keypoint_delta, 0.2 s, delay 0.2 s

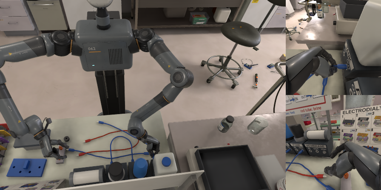R -362 984 376, 68 74 4, 6 0 -100, 19, tips 26 20 124, 26 72 125, 6 40 65, -13 38 59. L 119 1040 392, 5 80 -60, -88 -24 -40, 0, tips 18 -43 122, 24 -52 122, 6 -40 65, -13 -38 59. Base. Camera 1937, 5 78 62, 100 -6 0

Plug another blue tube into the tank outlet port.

R499500501500499496500499505t500500500i500500500m500500500r500500500 L499499502494498495509503503t508520502i501490502m500500500r500500501 B500500500
